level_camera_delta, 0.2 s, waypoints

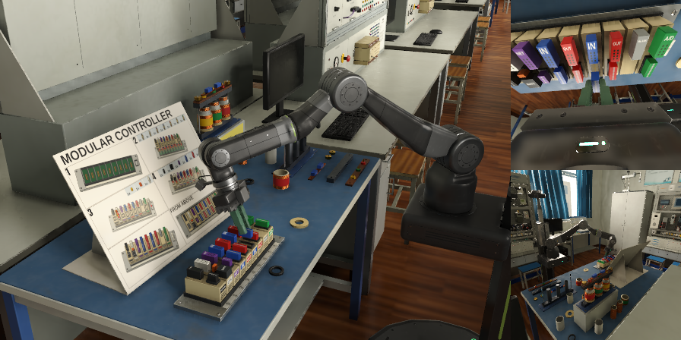R -37 765 1317, 34 93 -16, 43 0 91, 13. Base. Camera 886, 0 41 91, 100 1 0

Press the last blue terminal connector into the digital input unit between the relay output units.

R501505501500500500487 B500500500
